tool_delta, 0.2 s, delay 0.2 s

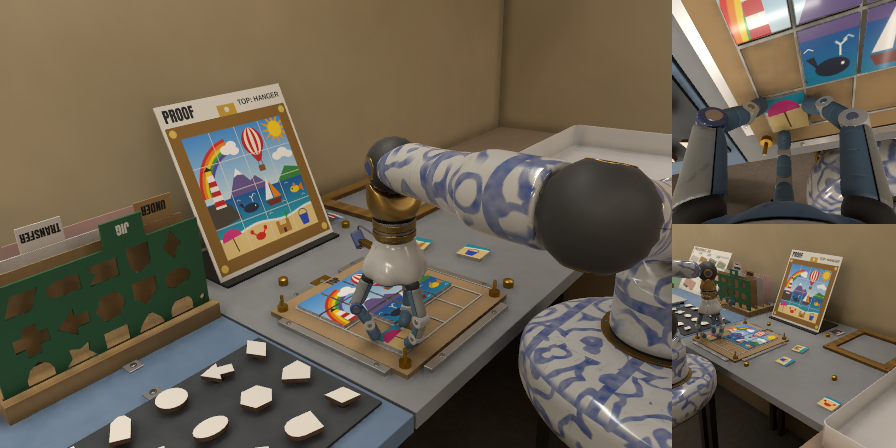R 62 470 742, 0 100 0, 100 0 5, 45, tips 0 -30 147, 27 16 147, -26 16 147. Base. Camera 1321, -2 37 93, 100 6 0

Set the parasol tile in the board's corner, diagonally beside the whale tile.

R499500505500500500485t500501499i496497498m503498498 B500500500
